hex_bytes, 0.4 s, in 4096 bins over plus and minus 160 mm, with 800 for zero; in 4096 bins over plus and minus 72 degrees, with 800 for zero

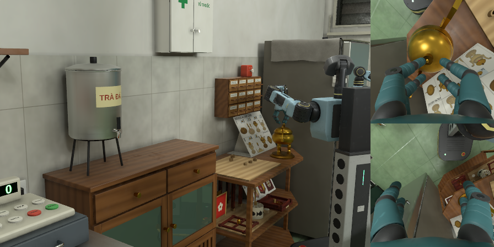R 1091 305 2487, 0 100 0, -93 0 -37, 112, tips 19 -66 131, 19 66 131, -19 66 131, -19 -66 131. L 663 435 2672, 6 100 -2, -99 5 -15, 25, tips 18 21 131, 19 -20 130, -19 -21 130, -19 20 130. Base. Camera 676, 0 17 99, 100 0 0

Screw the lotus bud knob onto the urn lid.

8028047FF800800800000800800800800800800800800800800800800A1BBFC7A37FC8017D7C0480084782180078A82B80078E82B80087182B800800800
